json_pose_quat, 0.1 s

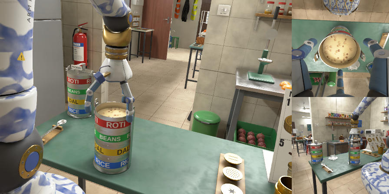R 411 11 192, 0 0 -100, 44 90 0, 129, tips 0 -73 146, 63 36 147, -63 36 147. Base. Camera -127 -288 474, 87 33 -37, 39 -92 9
{"arm": {"position": [0.411, 0.011, 0.192], "rotation": [0.001, 0.224, 0.975, 0.002], "gripper": 0.129, "thumb": [0.000, -0.073, 0.146], "index": [0.063, 0.036, 0.147], "middle": [-0.063, 0.036, 0.147]}, "base": [0.000, 0.000, 0.000]}

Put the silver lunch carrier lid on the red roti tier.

{"arm": {"position": [0.420, 0.017, 0.231], "rotation": [0.000, 0.220, 0.976, 0.001], "gripper": 0.130}}
